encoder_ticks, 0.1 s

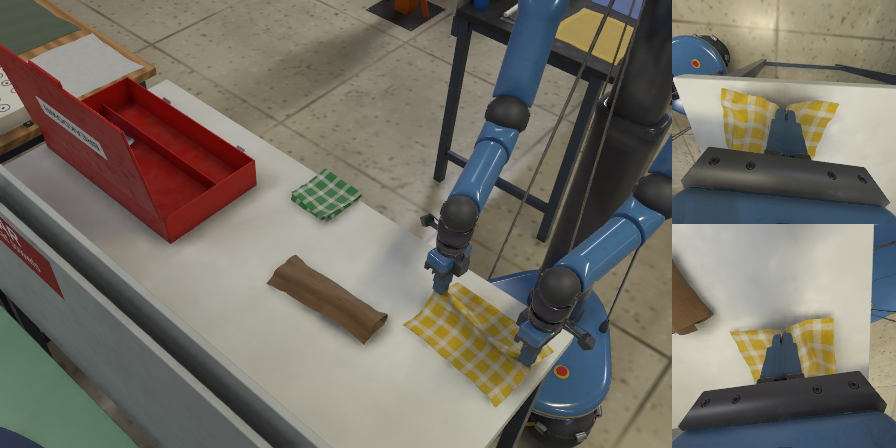R joints -17 18 73 -1 -88 -67, 539 -82 63, 6 0 -100, -99 10 -6, 2. L joints -6 19 71 0 -86 -90, 565 162 63, 6 -1 -100, 99 -10 7, 2. Torso joints 828. Base. Camera 1457 400 1305, -52 -46 -72, -68 74 3
1857,2252,2879,2035,1052,1283,2,1977,2269,2852,2050,1066,1026,2,828,0,0,2048

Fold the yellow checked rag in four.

1856,2230,2956,2023,1016,1308,0,1971,2268,2901,2052,1037,1007,0,828,0,0,2048
